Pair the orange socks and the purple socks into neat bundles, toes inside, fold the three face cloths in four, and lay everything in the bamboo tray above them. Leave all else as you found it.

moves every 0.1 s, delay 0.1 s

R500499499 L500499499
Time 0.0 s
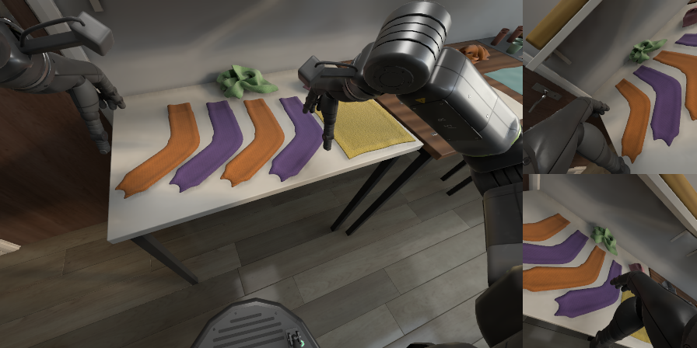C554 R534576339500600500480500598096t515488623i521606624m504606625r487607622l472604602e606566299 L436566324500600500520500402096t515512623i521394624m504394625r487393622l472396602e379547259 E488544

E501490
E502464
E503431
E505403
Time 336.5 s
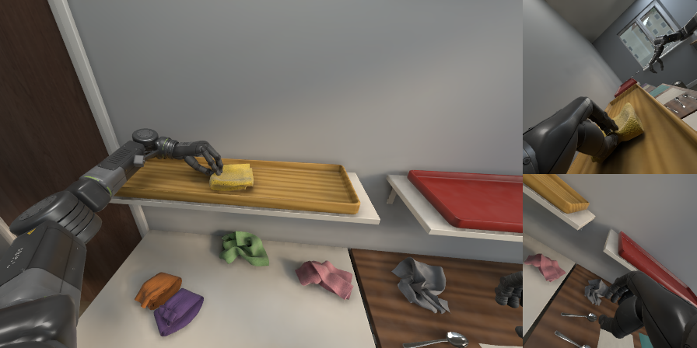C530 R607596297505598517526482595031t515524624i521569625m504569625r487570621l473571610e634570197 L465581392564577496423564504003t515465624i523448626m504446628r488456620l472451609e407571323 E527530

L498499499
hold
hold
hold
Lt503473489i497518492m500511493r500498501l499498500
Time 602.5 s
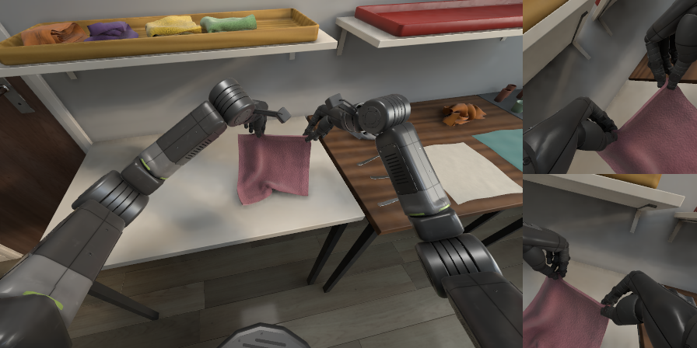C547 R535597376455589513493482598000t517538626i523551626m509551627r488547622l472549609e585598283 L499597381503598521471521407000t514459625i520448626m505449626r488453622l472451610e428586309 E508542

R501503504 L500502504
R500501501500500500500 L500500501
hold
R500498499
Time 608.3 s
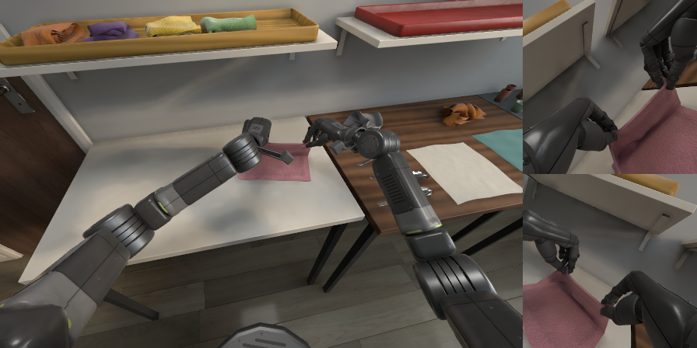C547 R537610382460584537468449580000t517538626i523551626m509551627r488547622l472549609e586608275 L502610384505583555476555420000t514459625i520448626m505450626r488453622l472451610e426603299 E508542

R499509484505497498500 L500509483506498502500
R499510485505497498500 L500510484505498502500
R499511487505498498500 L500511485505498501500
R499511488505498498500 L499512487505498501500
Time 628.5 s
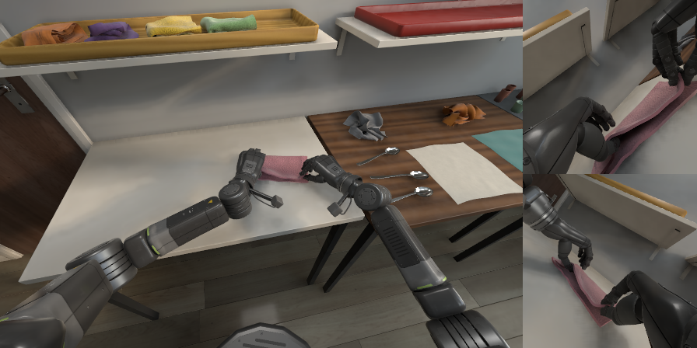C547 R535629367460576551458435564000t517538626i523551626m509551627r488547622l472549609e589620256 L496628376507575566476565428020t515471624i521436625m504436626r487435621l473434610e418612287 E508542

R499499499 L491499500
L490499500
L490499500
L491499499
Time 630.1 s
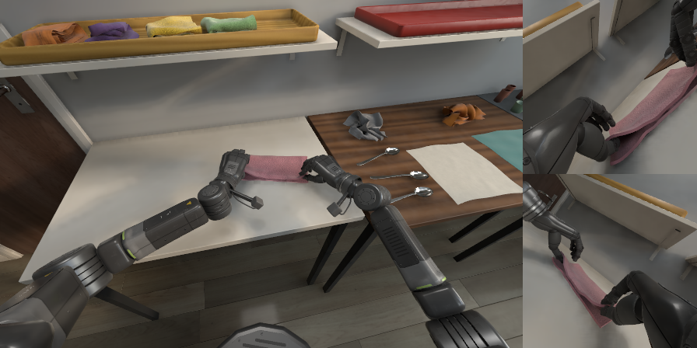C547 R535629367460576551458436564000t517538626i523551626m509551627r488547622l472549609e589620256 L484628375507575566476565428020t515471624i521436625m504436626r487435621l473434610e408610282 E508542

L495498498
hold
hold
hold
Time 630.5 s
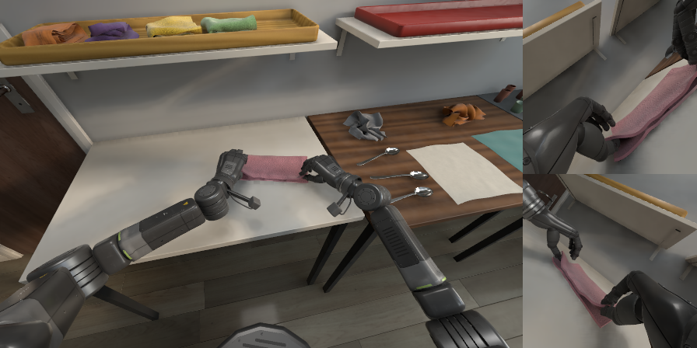C547 R535629367460576551458436564000t517538626i523551626m509551627r488547622l472549609e589620256 L483628375507575566476565428020t515471624i521436625m504436626r487435621l473434610e406610282 E508542

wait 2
L497499498
L493499497
L490499497501499499500e491496497
L490498497e491496497
L491498497
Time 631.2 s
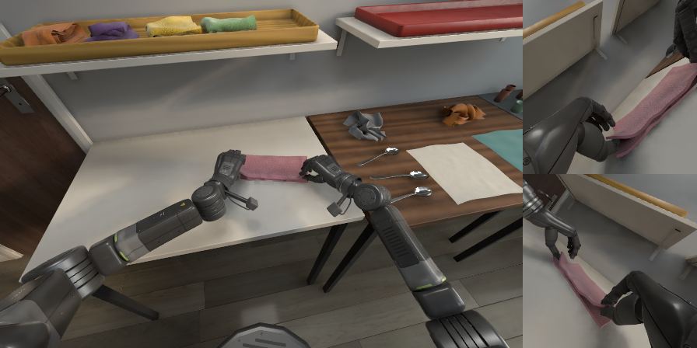C547 R535629367460576551458436564000t517538626i523551626m509551627r488547622l472549609e589620256 L480628374508575566477566428020t515471624i521436625m504436626r487435621l473434610e404609281 E508542

L491498497
L491498497
L491498496
L492498496
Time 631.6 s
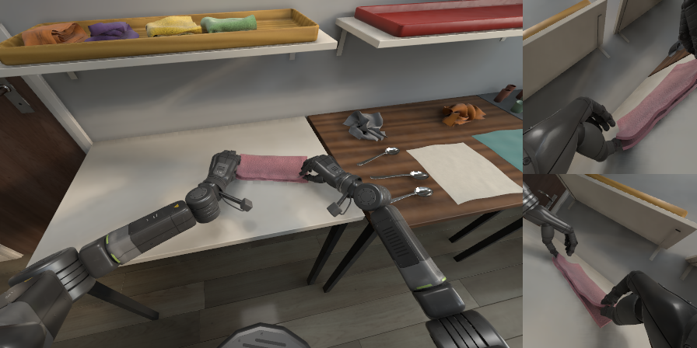C547 R535629367460576551458436564000t517538626i523551626m509551627r488547622l472549609e589620256 L477628373508575566477566428020t515471624i521436625m504436626r487435621l473434610e401608279 E508542

L491497496
L491497496
L492497496
L495497497
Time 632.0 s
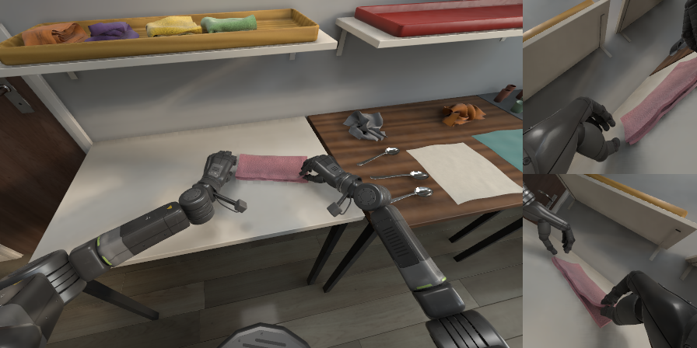C547 R535629367460576551458436564000t517538626i523551626m509551627r488547622l472549609e589620256 L473627372508575566477566428020t515471624i521436625m504436626r487435621l473434610e398606277 E508542

hold
R500499499
hold
hold
Rt502532485i496485493m496489494r500502500l500502501 L499497500498503501500t500506500i500494500m500494499r500494500l500493500
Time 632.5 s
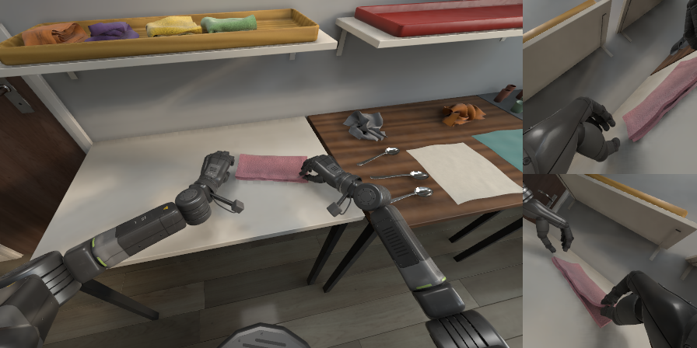C547 R535629367460576551458436564000t517538626i523551626m509551627r488547622l472549609e589620256 L472627372508575566477566428020t515471624i521436625m504436626r487435621l473434610e397606277 E508542

R500498499t500515493i498497498m496500497r499510501l499507501 L497494500497506501500t500511500i500488500m500488499r500489500l500489500
Rt499495498i497510500m497512498r500515500l500518501 L496491501496508502500t500511500m500489500r500489500l500490500
Rt500487499i495518500m500513499r500515500l500515500 L497491501495509501500l500494499
Rt501484500i497516499m500513499 L499490502495511501500
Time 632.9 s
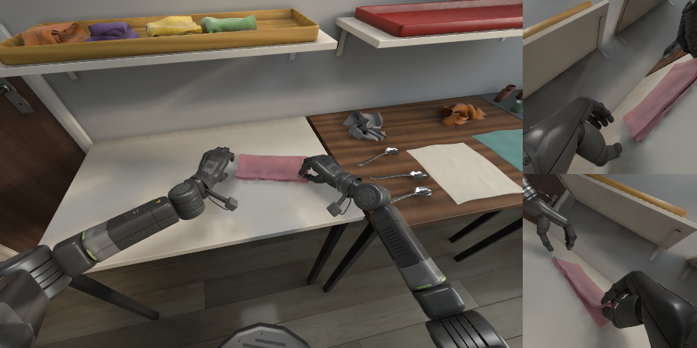C547 R535629367460576551458436564009t515535624i522558625m504560625r487560622l471564610e589620256 L471625372512578561469562428043t515482624i521424625m504424625r487423621l473423609e393600279 E508542

R501498498m500508500r500508500l501506499 L500490502494511501500
R501499497t500497500i499503500m500504500 L501489502494512502500
R502499495m500501500r500503500 L502489502494512501500
R503498493 L504489503494513502500
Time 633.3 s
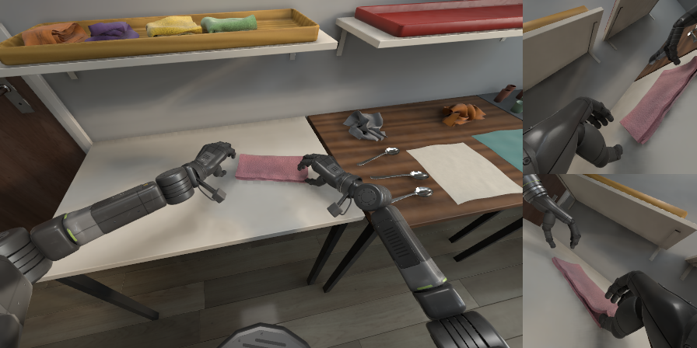C547 R535629366460576551458436564028t515525624i521568625m504568625r487568622l472570609e590620255 L472621373520583552456555429044t515483624i521424625m504424625r487423621l473422609e388589283 E508542

R504497491 L506489503493514502500
R506496489 L508490504493514503500
R507495486 L509491504493514503500
R508494485500501500500 L511492503493515504500
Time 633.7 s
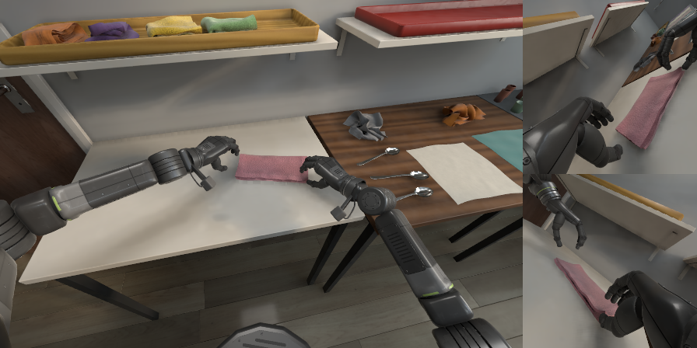C547 R537627362460576551458435564027t515526624i521568625m504568625r487568622l472570609e592621251 L475618374525588540441547434044t515483624i521424625m504424625r487423621l473422609e388576290 E508542

R508492486 L511493502494514504500e511450524
R508492489499502500500 L510495502495512504500e514452522
R507491492499502499500 L507496502496509504500e515460518
R506492493498503499500 L507497502496508503500e514473514
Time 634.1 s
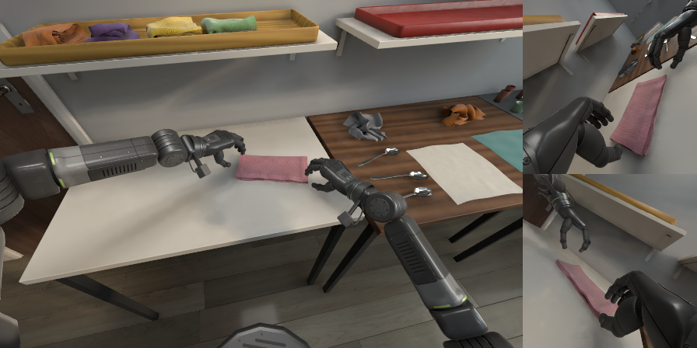C547 R540625358462577551459436565027t515526624i521568625m504568625r487568622l472570609e594621248 L478617375526592530428539442044t515483624i521424625m504424625r487423621l473422609e392558298 E508542

R507489493498504499500 L508497502496509503500e512493510
R508486491497507498500 L511497502495511504500
R509482491496509497500 L513497501495513505500
R510482491495511497500 L514497501495514505500
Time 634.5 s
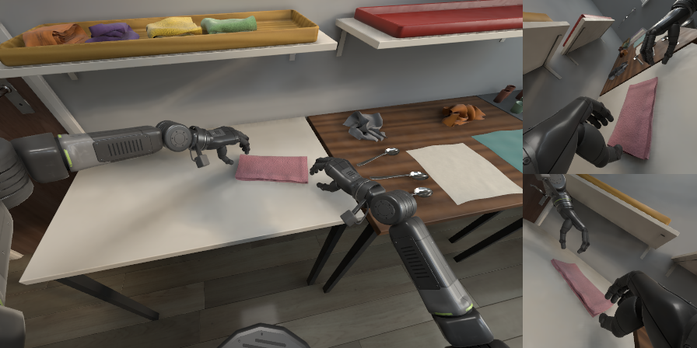C547 R543621355468580551463440571027t515526624i521568625m504568625r487568622l472570609e593623245 L482617376525595521419532450044t515483624i521424625m504424625r487423621l473422609e397559302 E508542

R511480492495512497500 L514498502495513505500
R511479492495512496500 L514498502496512505500
R511478493495513496500 L514498501496511505500
R510479495495513496500 L513498500497510504500
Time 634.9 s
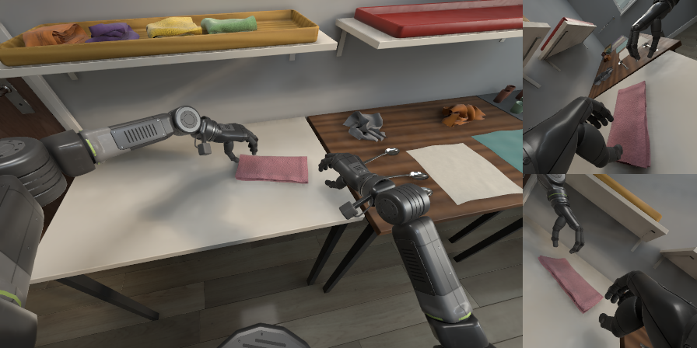C547 R548613352480585549473447580027t515526624i521568625m504568625r487568622l472570609e588625247 L487616377521597511410523463044t515483624i521424625m504424625r487423621l473422609e405562307 E508542

R509480495495512497500 L512498501497509504500
R509482496495511497500 L510498501497509504500
R507486497497508498500 L508498501498506503500
hold
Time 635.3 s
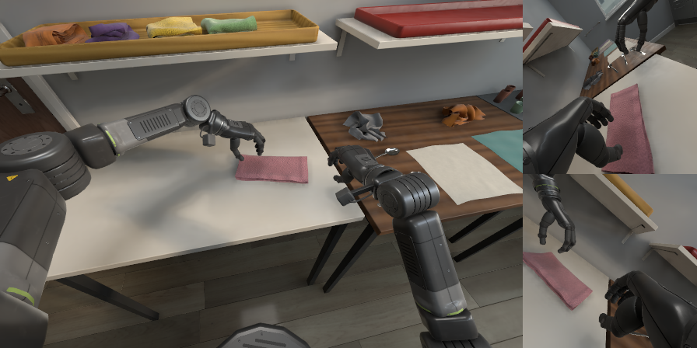C547 R552607351491588546484453587027t515526624i521568625m504568625r487568622l472570609e585624251 L491616377517598505405518473044t515483624i521424625m504424625r487423621l473422609e412562311 E508542

hold
hold
hold
R500499499
hold
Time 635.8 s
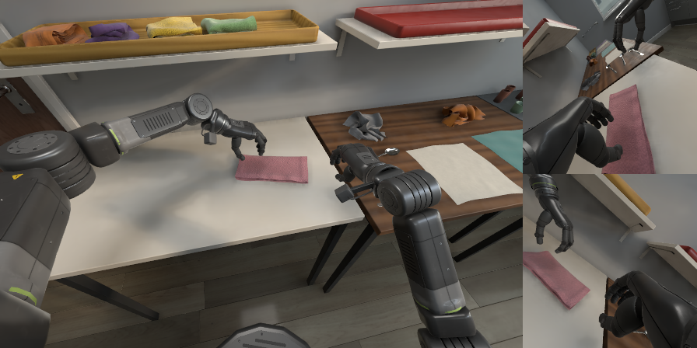C547 R552606351491588546484453587027t515526624i521568625m504568625r487568622l472570609e585624252 L491616377517599505405517473044t515483624i521424625m504424625r487423621l473422609e413562311 E508542

R500500499
hold
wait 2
L506501499500503501500
L512504500500506503500
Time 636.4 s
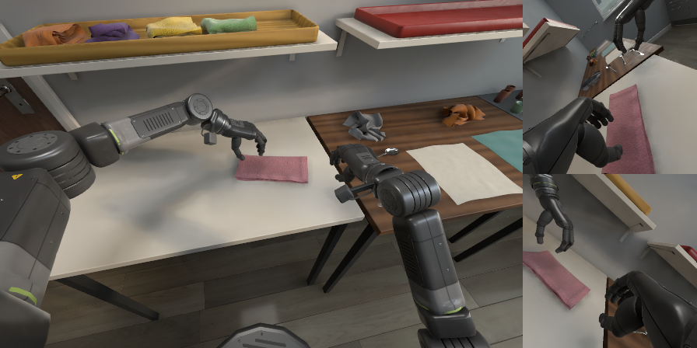C547 R552607351491588546484453587027t515526624i521568625m504568625r487568622l472570609e585624252 L492616377516599504405517474044t515483624i521424625m504424625r487423621l473422609e413562311 E508542

L519506501500509504500
L521507502500510504500
L523508502500511504500
L523508502500512505500
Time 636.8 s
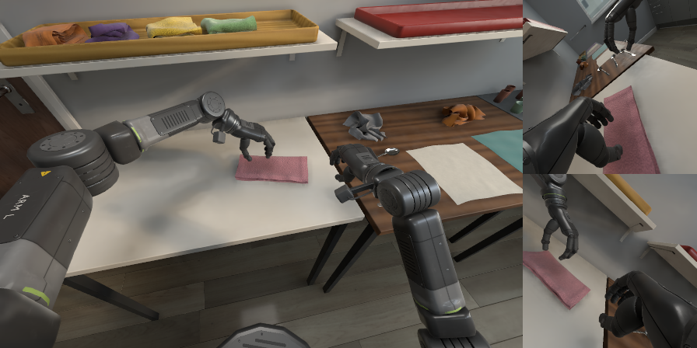C547 R552607351491588546484453587027t515526624i521568625m504568625r487568622l472570609e585624252 L499620378512599502402512487044t515483624i521424625m504424625r487423621l473422609e425564315 E508542

L523508502499512505500
L522508501499511505500
L520507500500509504500
L516505500500508503500
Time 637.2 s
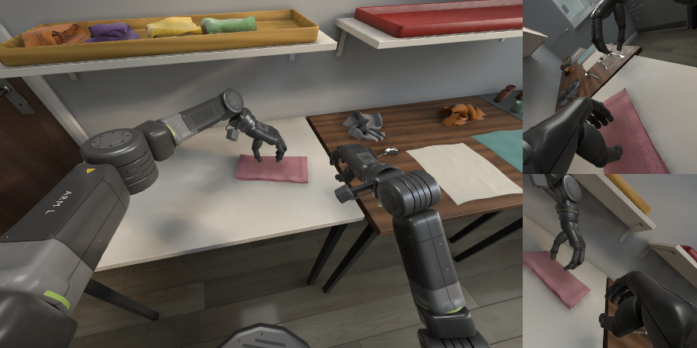C547 R552607351491588546484453587027t515526624i521568625m504568625r487568622l472570609e584624251 L508623379505600500400505502044t515483624i521424625m504424625r487423621l473422609e442566317 E508542

L509502500500505502500
hold
hold
L499499499
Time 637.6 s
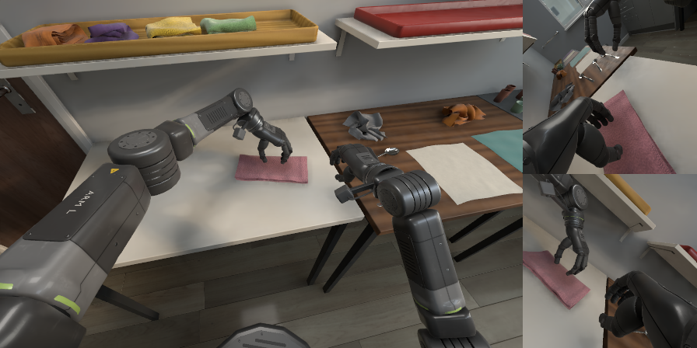C547 R552607351491588546484453587027t515526624i521568625m504568625r487568622l472570609e584624251 L510624379504600499400504507044t515483624i521424625m504424625r487423621l473422609e449566317 E508542

hold
L500504499
L500512499
L499518499501499500500
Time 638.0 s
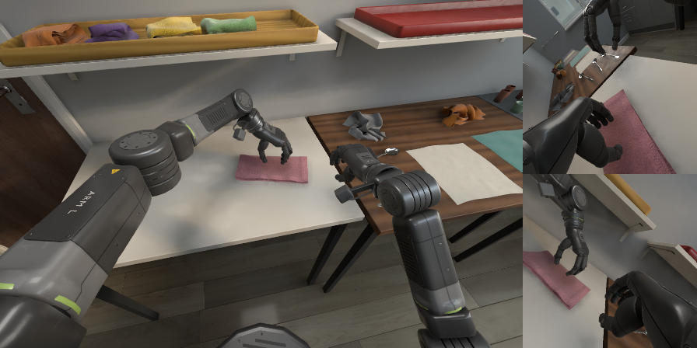C547 R552607351491588546484453587027t515526624i521568625m504568625r487568622l472570609e585624252 L510626379504600500400504507044t515483624i521424625m504424625r487423621l473422609e450567317 E508542

L499519499
L499515499
L500511499
L500509499
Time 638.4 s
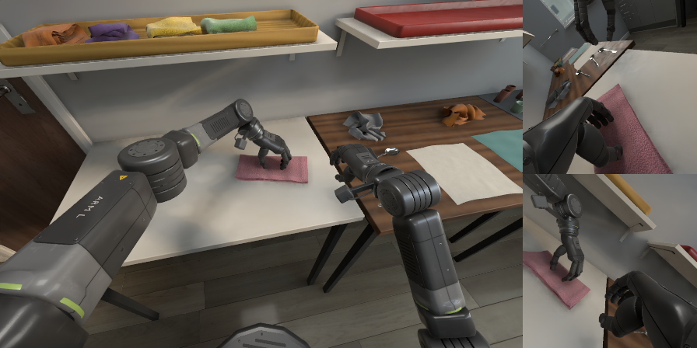C547 R552607351491588546484453587027t515526624i521568625m504568625r487568622l472570609e585624252 L510632380504600500400504506044t516483624i521424625m504424625r487423621l473422609e452571316 E508542

hold
hold
L498506499t499499501i500499501
L498505499
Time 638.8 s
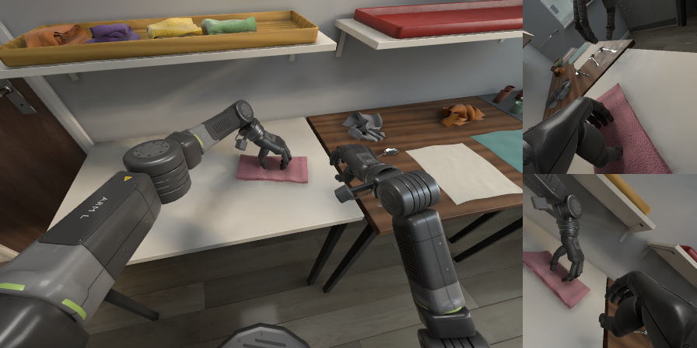C547 R552607351491588546484453587027t515526624i521568625m504568625r487568622l472570609e585624252 L510632380503600501400503506044t515484624i521425625m504424625r487423621l473422609e453571317 E508542

L498504499i500498501
Lt499499500i500498500
Lm500499501
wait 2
Lt499495500i500505500m500505500r500505500l500506500
L499504498
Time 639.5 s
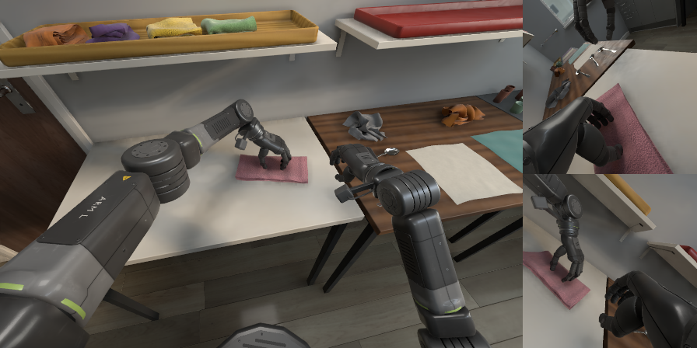C547 R552607351491588546484453587027t515526624i521568625m504568625r487568622l472570609e585624252 L510632380503600501400503506043t516482624i521424626m504424626r487424621l473423609e452571317 E508542

Li500506500m500506500l500506500
Lt500495500i500506500m500506500r500504500l500506500
L499503499i500506500m500506500r500504500
Lt500495500i500506500m500506500r500504500l500505500
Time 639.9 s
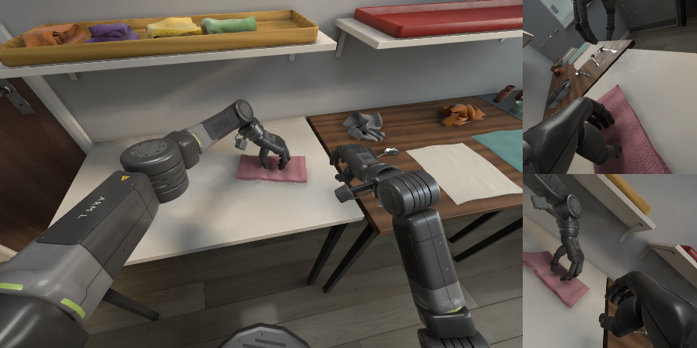C547 R552607351491588546484453587027t515526624i521568625m504568625r487568622l472570609e585624252 L510632380503600501400503506033t515479625i521432626m504431626r487430621l473431609e452571316 E508542

L499504498t500495500i500506500m500506500r500504500l500505500
Lt500494500i500506500m500506500r500504500
L498504498t500493500i500507500m500506500r500504500l500504500
Lt501493500i500507500m500506500r500504500l500504500
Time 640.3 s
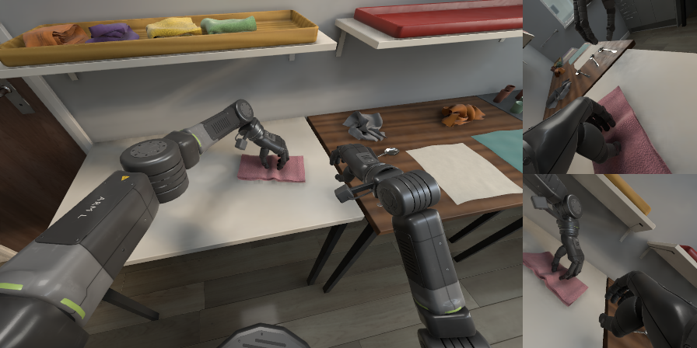C547 R552607351491588546484453587027t515526624i521568625m504568625r487568622l472570609e585624252 L510632380504600501400504506024t514477625i521438626m504438626r487435621l473436609e452571316 E508542

Lt501492499i500507499m500506499r500504500l500504500
Lt501497499i500507499m500506499r500504500l500504500
L499504498i500507499m500506499r500504500l500504500
L499503498i500505500m500505500r500504500l500504500
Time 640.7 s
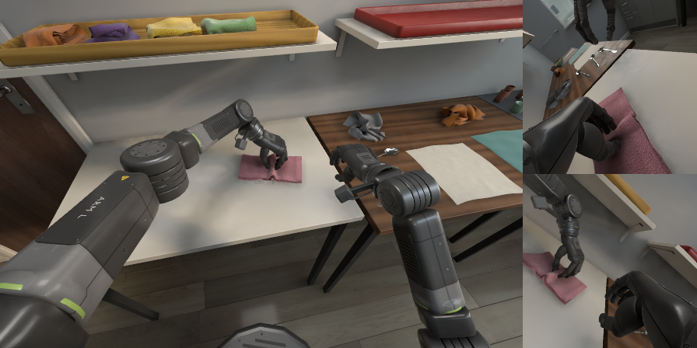C547 R552607351491588546484453587027t515526624i521568625m504568625r487568622l472570609e584624252 L510632380504600501400504506015t514475625i521446625m504444625r487440621l472441609e452571316 E508542

Li500505500m500505500r500504500l500504500
Li500505499m500505500r500504500l500504500
Li500506499m500505500r500504500l500504500
L498504499m500505500r500504500l500504500
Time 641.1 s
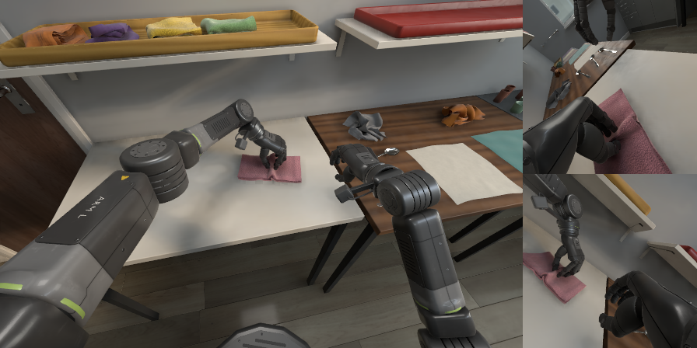C547 R552607351491588546484453587027t515526624i521568625m504568625r487568622l472570609e584624252 L510632380504600501400504506011t514475625i521449626m504450625r487445621l472446609e452571316 E508542

Lt502485497i499507497m500502499r500508500l500505500
L498504498t503473493i498512495m501505497
R499499500 Lt504464487i498517492m501507495
Lt504467488
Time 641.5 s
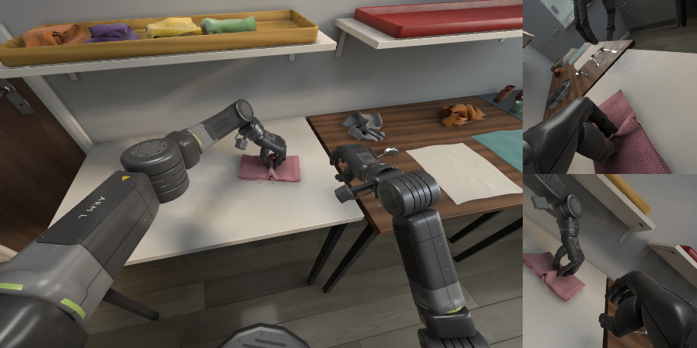C547 R552607351491588546484453587027t515526624i521568625m504568625r487568622l472570609e584624252 L510632380504600501400504506004t514470624i520451625m504451625r487452621l472451609e452571316 E508542

hold
hold
Lt504470488m501510495
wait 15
L498499498
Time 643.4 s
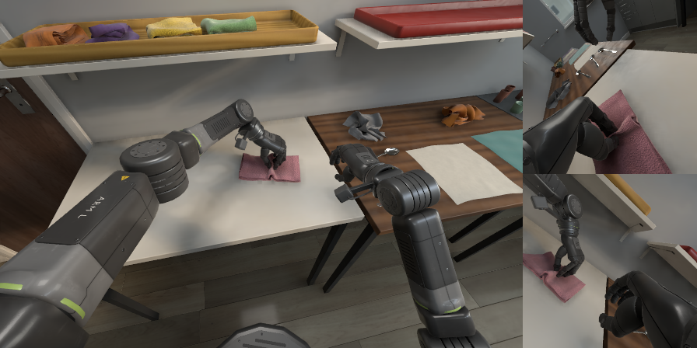C547 R551607351491588546484453587027t515526624i521568625m504568625r487568622l472570609e584624252 L510632380504600501400504506003t515468624i520450625m504450626r487452621l472451609e452571316 E508542

L498494498502499500500
L499490497503499500500
L499485496503498500500
L500482494503498500500
